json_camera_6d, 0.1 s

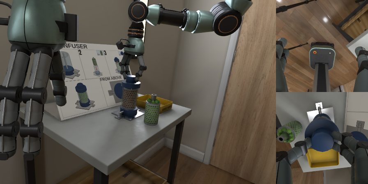R -24 -61 725, -9 96 27, -73 -25 64, 34, tips 0 -27 145, 12 25 146, -12 24 146. L -127 31 253, -9 96 26, -12 -27 95, 126, tips 0 75 145, 12 -74 147, -12 -74 147. Base. Camera 297, 9 -96 -27
{"right": {"position": [-0.024, -0.061, 0.725], "rotation": [-0.678, 0.137, -0.722, -0.729, -0.251, 0.637], "gripper": 0.034, "thumb": [0.000, -0.027, 0.145], "index": [0.012, 0.025, 0.146], "middle": [-0.012, 0.024, 0.146]}, "left": {"position": [-0.127, 0.031, 0.253], "rotation": [-0.989, -0.056, -0.140, -0.119, -0.274, 0.954], "gripper": 0.126, "thumb": [0.000, 0.075, 0.145], "index": [0.012, -0.074, 0.147], "middle": [-0.012, -0.074, 0.147]}, "base": [0.000, 0.000, 0.000]}

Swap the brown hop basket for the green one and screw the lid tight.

{"right": {"position": [-0.025, -0.063, 0.725], "rotation": [-0.222, 0.243, -0.944, -0.970, -0.149, 0.190], "gripper": 0.019, "thumb": [0.000, 0.000, 0.134], "index": [0.012, 0.004, 0.139], "middle": [-0.012, 0.005, 0.140]}, "left": {"position": [-0.127, 0.031, 0.252], "rotation": [-0.989, -0.056, -0.140, -0.120, -0.275, 0.954], "gripper": 0.126, "thumb": [0.000, 0.075, 0.145], "index": [0.012, -0.074, 0.147], "middle": [-0.012, -0.074, 0.147]}, "base": [0.000, 0.000, 0.000]}
